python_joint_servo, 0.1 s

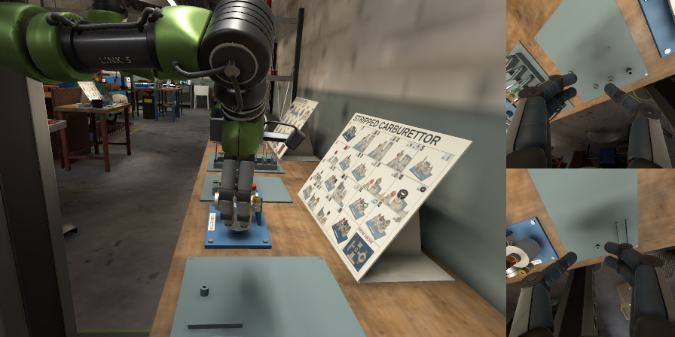R joints 14 -9 103 40 -96 88, 405 -232 146, 0 0 -100, -16 -99 0, 40, tips 0 -29 145, 12 28 147, -12 28 146. L joints 5 -8 104 20 -113 51, 397 238 145, 15 18 -97, -62 -75 -24, 40, tips 0 29 146, 12 -28 146, -12 -28 146. Torso joints 826. Base. Camera 388 -641 331, 8 96 -28, 100 -7 6
right.servo_j([0.252, -0.157, 1.792, 0.699, -1.677, 1.543])
right.gripper.move(0.040)
right.move_thumb(0.000, -0.029, 0.145)
right.move_index(0.012, 0.028, 0.147)
right.move_middle(-0.012, 0.028, 0.146)
left.servo_j([0.091, -0.147, 1.811, 0.352, -1.974, 0.883])
left.gripper.move(0.040)
left.move_thumb(0.000, 0.029, 0.146)
left.move_index(0.012, -0.028, 0.146)
left.move_middle(-0.012, -0.028, 0.146)
torso.move(0.826)
base.move(0.000, 0.000, 0.000)

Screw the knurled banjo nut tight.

finish()
